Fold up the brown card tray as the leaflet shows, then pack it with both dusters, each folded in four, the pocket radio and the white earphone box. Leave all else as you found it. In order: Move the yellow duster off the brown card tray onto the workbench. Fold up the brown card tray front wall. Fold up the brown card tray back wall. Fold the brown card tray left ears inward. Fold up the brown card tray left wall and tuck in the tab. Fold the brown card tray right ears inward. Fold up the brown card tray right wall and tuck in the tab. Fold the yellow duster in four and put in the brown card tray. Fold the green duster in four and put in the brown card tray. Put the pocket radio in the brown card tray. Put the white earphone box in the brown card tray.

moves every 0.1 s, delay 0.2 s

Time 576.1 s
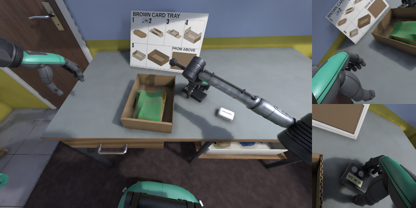C552 R548607351501600500572499569074t515502625i521591626m504592625r487592621l472593607e588566271 L422567325500600500450500413067t515494625i521412626m504412625r487412621l473410609e373517229 E508540

Ri500501500r500497500l500498501
Rt500507500i500498500m500498500
Rt500501500i500499500
Rt500504500i500498500
Rt501513500i500493500m500495500
Rt500501500i500501500m500499500
Rt500507500i500497500m500497500r500498500l500498501
Rt500495500
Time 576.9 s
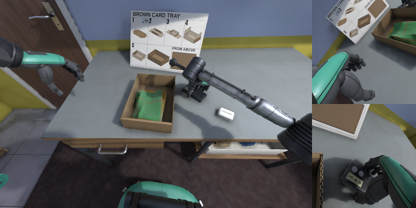C552 R548607351501600500572499569060t515512625i521586626m504587625r487589621l472591608e588566271 L422567325500600500450500413067t515494625i521412626m504412625r487412621l473410609e373517229 E508540

Rt500499500m500496500r500495500l500495501
Ri500497500
Rt500506500i500499500m500499500
Rt500499500m500499500
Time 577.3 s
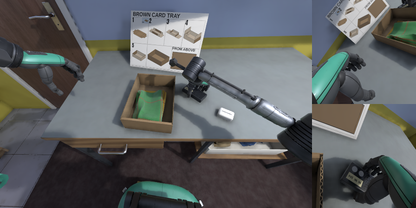C552 R548607351501600500572499569061t515509625i521585626m504585625r487585621l472586610e588566271 L422567325500600500450500413067t515494625i521412626m504412625r487412621l473410609e373517229 E508540

Rt500504500i500498500m500498500
Rt500498500i500499500m500499500
Rt500502500i500496500m500497500r500497500l500498500
Rt500505499l500497500
Rt501514498i500493499m500496499l500498500
Rt501516498i500493499m500495499r500495500l500495500
Rt501522496i500489498m500493498
Rt501520497m500493499r500497500
